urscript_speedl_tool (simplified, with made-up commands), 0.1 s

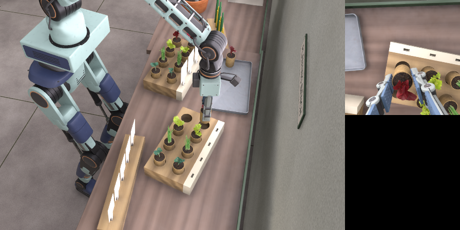R 115 962 804, 0 100 0, -1 0 -100, 37. Camera 1091, 0 77 63, 100 0 0

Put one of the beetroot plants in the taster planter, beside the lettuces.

speedl(in_tool([0.000, 0.001, 0.004, 0.00, 0.00, 0.00]), a=5)
rq_move(189)
